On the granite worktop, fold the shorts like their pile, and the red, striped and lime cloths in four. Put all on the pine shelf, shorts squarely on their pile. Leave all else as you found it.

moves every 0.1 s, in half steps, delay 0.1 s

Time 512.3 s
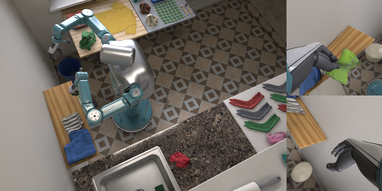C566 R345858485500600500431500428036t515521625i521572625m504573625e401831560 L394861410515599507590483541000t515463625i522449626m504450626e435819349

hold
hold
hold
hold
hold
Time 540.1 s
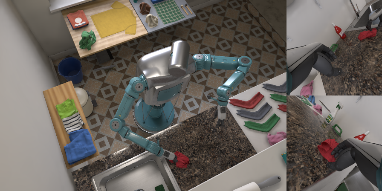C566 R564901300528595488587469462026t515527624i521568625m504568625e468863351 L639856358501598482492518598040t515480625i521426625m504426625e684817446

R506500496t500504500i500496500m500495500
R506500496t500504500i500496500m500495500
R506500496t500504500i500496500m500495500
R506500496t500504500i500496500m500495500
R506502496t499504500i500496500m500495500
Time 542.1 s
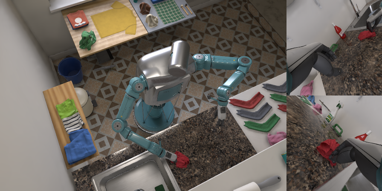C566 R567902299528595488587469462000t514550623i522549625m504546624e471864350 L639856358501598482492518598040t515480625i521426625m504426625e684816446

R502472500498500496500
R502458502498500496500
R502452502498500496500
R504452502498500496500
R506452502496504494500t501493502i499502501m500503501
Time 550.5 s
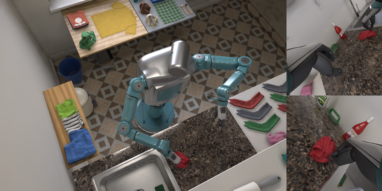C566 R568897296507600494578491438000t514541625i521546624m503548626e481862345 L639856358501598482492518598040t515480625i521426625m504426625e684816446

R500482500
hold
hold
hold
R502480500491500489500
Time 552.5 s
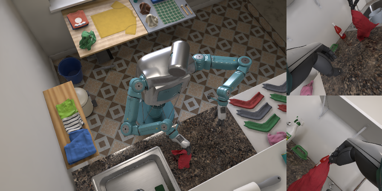C566 R583840303544573448547432444000t514541625i521546624m503548626e488863344 L639856357501598482492518598040t515480625i521426625m504426625e684817446

R525420518494510496500
R525420518494512496500
R525422520494510496500
R525422522494510498500e557444486
R523420522494510498500e555438488
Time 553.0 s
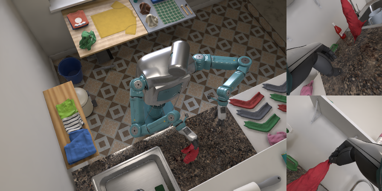C566 R590818308541568440539427443000t514542625i521546624m503548626e506850338 L639856358501598482492518598040t515480625i521426625m504426625e684816446

R521424519496510496500
R513452513498506498500
hold
hold
hold
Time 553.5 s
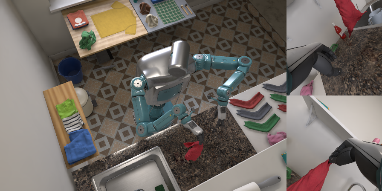C566 R593807311539567437535426443000t514542625i521546624m503548626e514842337 L639856358501598482492518598040t515480625i521426625m504426625e684817446

hold
hold
hold
hold
hold
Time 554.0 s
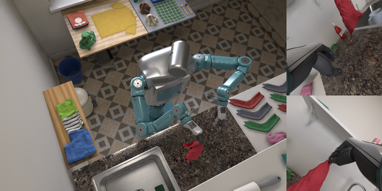C566 R593807310539567437535426443000t514542625i521546624m503548626e514842337 L639856358501598482492518598040t515480625i521426625m504426625e684817446

hold
hold
hold
hold
hold
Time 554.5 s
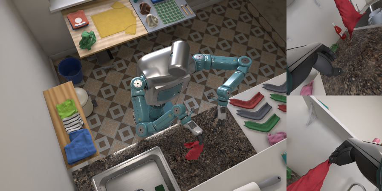C566 R593807310539567437535426443000t514542625i521546624m503548626e514842337 L639856358501598482492518598040t515480625i521426625m504426625e684817446

hold
hold
hold
hold
hold
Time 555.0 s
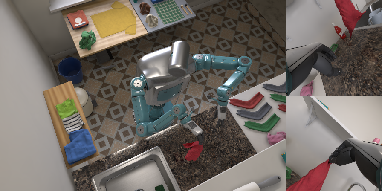C566 R593807310539567437535426443000t514542625i521546624m503548626e514842337 L639856358501598482492518598040t515480625i521426625m504426625e684817446

hold
hold
hold
hold
hold
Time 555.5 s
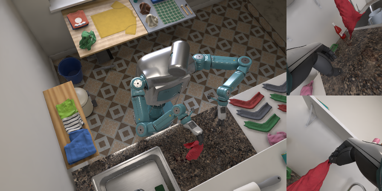C566 R593807310539567437535426443000t514542625i521546624m503548626e514842337 L639856358501598482492518598040t515480625i521426625m504426625e684817446

hold
hold
hold
hold
hold
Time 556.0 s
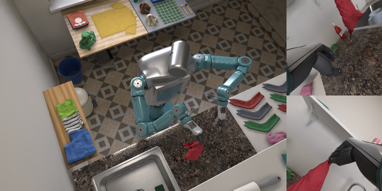C566 R593807310539567437535426443000t514542625i521546624m503548626e514842337 L639856358501598482492518598040t515480625i521426625m504426625e684817446

hold
hold
hold
hold
hold
R500502500506510500500 L494504494493496510500
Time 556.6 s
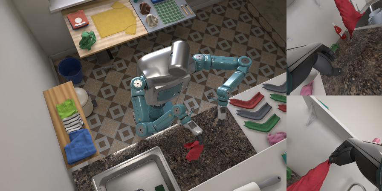C566 R593807310539567437535426443000t514542625i521546624m503548626e514842337 L639856358501598482492518598040t515480625i521426625m504426625e684817446

R498504500514522501500 L489508487489490519500
R498506500518528503500 L487510487486488523500
R496506500518528503500e532462504 L487510487486486523500
R494506500518528503500e520452501 L485510487484486523500
R492506499518528501500e518448501 L485510487484488523500
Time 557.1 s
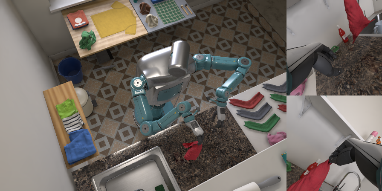C566 R591809310524576440522435427000t514542625i521546624m503548626e521835338 L635858354485594470478526594040t515480625i521426625m504426625e685821447

R494506500518528501500e520452503 L485510489486488523500
R500506502518526503500e516438505 L485512489486488523500
R500506502518526503500e484396503 L483510489484488523500
R494506500518528503500e475382508 L481510491484488523500
R488506495520530501500i496472482e487394519 L480510493484488523500
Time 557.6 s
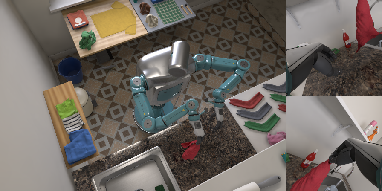C566 R590811311510584447505447416000t514542624i521546624m503548626e522821339 L631860351472586457464531588040t515480625i521426625m504426625e685826447

R490508497520528501500e502416524 L480510493486488523500
R494508498520528501500t509542471e508432527 L482512493486488523500
R494506500518526501500t509542471i495472481e516444527 L481510491484486523500
R494508500518526503500e520456527 L480512493484486523500
R494508498518526503500e522462528 L480512493486488523500
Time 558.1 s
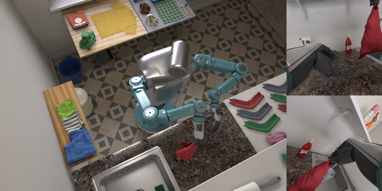C566 R587813311497592461484461409000t513547623i521545624m503549627e522799344 L625862348461572443447533578040t515480625i521426625m504426625e685834444

R494508500518528497500m503481487e520464527 L480512493486488523500
R492508499515528493500t509540472i496474483e516470523 L478510495486488523500
R492508499513528491500e515480519 L478510495486488523500
R492508499513526489500e515484515 L478512497487488521500
R492510499513528489500t502494502i500506502m501503499e509488515 L478512497487488521500
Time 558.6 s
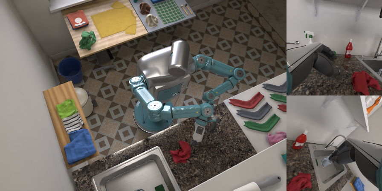C566 R585816311494597478457477412000t513550622i521544624m503548626e528790352 L619865346454554430432529567040t515480625i521426625m504426625e682845439

R492508499513528489500e513488515 L478510497487488521500
R490510499513528489500t502494502m500502500e511490513 L476510498487488521500
R490508499513528487500t503512494i499490496m500494497e509492511 L476512498487488521500
R490510499513528487500t503514493i499488495e509494509 L476512500486488523500
R492510499513526489500t502506497i500495498m500497498e511496509 L476512500486488523500
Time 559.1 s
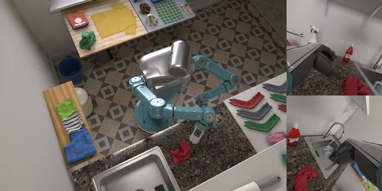C566 R583819311500600490435493425000t513550622i523546624m503550626e531788355 L613866345454536419420522556040t515480625i521426625m504426625e677857434

R492510499513526489500t500495501i500504501m501500500e509496509 L474510500487488521500e467556488
R490510499513528489500t500494501i499505502m500501500e509496509 L472510500487488521500e458568493
R490510501513528489500t500495501e508496507 L472510502487488521500e454574501
R490510501513528489500t500497501i500501501e506498504 L474512502487488521500e450572505
R490512499513528489500t500497500e506500504 L474510504485488521500e445570506
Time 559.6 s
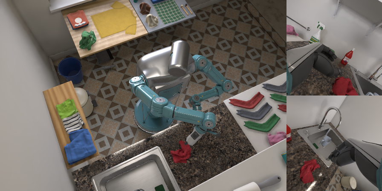C566 R581821312509600500418508443000t513548621i523549625m503551625e533787356 L606868345458517411411512545040t515480625i521426625m504426625e666874433

R488512499513528489500i501501500e504500502 L472510504485488521500e439570510
R488512501513528489500t499497500e502502500 L470510504487488521500e435566514
R490510501511526489500t499497501i501503501e500500498 L472510504489490521500e435558514
R494508502507516492500m500501501 L482506503491494513500e457536511
R498502500i502504502 Le484514505
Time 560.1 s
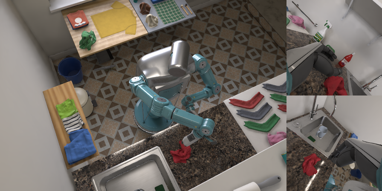C566 R579824312520598507409521464000t513548621i523547625m503551625e533787356 L600870346465500407407500535040t515480625i521426625m504426625e651889436

Rt499497500
hold
hold
R498510504500486502500t498494501i501503501m499503501 L504494500507506490500t500503500i500498500m500498500e510494507
R497520510498474504500t498484503i501512503m499513502 L508490499511512481500e521490511
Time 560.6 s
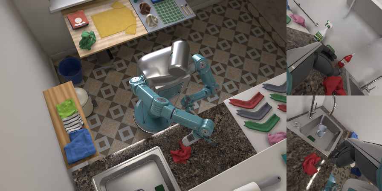C566 R579825313519598508410521461000t513545620i525551626m502552626e532787356 L600870346463502407407502537040t515481625i521425625m504425625e652889437

R495524514498466504500t498473502i500523502m498523502 L510488499514514477500m500498500e532480508
R497526514498466502500t500474501i500523501m500522500 L512488499516514477500
R497528512496466502500t501483500i499517498m501515498 L512486499516516477500
R497528512496466504500t502493500i498507498m502506498 L512490499514516477500
R499528514498464504500t502498501i497502498 L510490499514516477500
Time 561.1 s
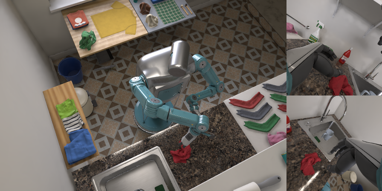C566 R578832316513599509426516435047t512516623i525577627m502577626e522784353 L602867346454522414415515550044t515483625i521424625m504423625e661881437

R499528512498466502500t502500501 L510490499516516477500
R499530510496466502500m501500500e472496494 L512492499516516477500
R499532512496466504500i499500500e476496496 L512494499514514477500
R499532512498466504500 L514494499514514477500
R501532512498466504500t501501501 L512494497514516477500e532448494
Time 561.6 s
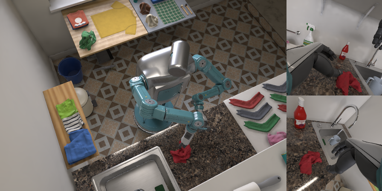C566 R577839319507599509449512415047t514516624i522578626m504577626e515784352 L605866346450543425426524563044t515483625i521424625m504423625e670870436

R501532510498466502500i499499500 L512494497514516477500e530446494
R501534510496466502500 L512496497516516477500
R499534510496466502500m500499499 L512496499516516477500
R501536512498466504500 L512496497516514477500
R501536510498468502500 L512496497514514477500
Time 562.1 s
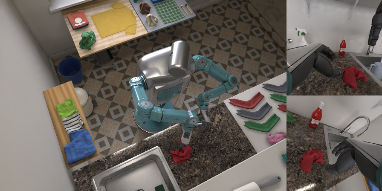C566 R577848322502600508477508403045t515517625i521577626m504577625e510786349 L608866346451562439442529576044t515483625i521424625m504423625e677857435

R501538510496468502500 L514496497516516477500
R501540510496470500500e485510491 L514498497516518475500
R503542512496472500500e487510491 L514500497516518475500
R505544510496472498500e489512491 L514504495516516475500
R505546510494472498500e489520487 L514504495516516473500
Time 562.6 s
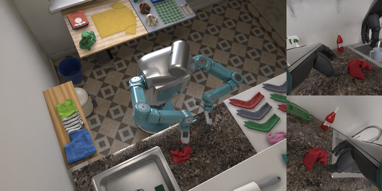C566 R578859325500600505504505400045t515517625i521577626m504576625e506789346 L612867345459579455460528587044t515483625i521424625m504423625e680847433

R505546510494472498500e491520487 L514506495516518473500
R505548512496472498500 L516508497516518475500
R507548513496472500500 L516510497516516475500
R507550513496472500500 L518512495516516473500
R507550511496474498500 L518514495516516473500
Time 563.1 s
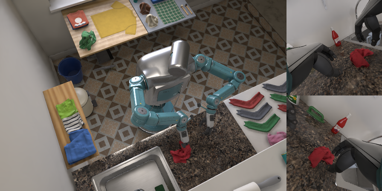C566 R580871327500600500529500404045t515517625i521577626m504576625e505795343 L617869345474593473480522595044t515483625i521424625m504423625e680839430

R509552511496472498500 L516514495516518475500
R511554513496472498500e503528488 L516516497518518475500
R511554513496472498500e505528490 L518518495516516475500e493474480
R511554511494472498500e505532488 L518518495516516473500
R509552511494474498500e505534488 L516516495516516475500
